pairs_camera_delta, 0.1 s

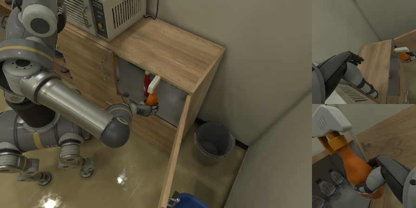R -22 -9 1034, 40 -42 82, 89 41 -22, 44, tips 12 11 105, 17 68 105, 3 68 106, -11 68 102, -24 66 92. L -180 -419 780, -6 58 81, -98 13 -17, 81, tips 13 10 103, 18 -89 104, 3 -90 105, -11 -90 102, -24 -88 86. Camera 1581, 6 -58 -81

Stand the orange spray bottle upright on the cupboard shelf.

R: position x=-6 y=+24 z=+44 grip=-14 thumb thumb_x=+4 thumb_y=+36 thumb_z=-11 index index_x=+0 index_y=-21 index_z=-4 middle middle_x=+1 middle_y=-12 middle_z=-3 ring ring_x=+1 ring_y=-5 ring_z=-1 little little_x=+0 little_y=-1 little_z=+0 | L: position x=+0 y=+0 z=+0
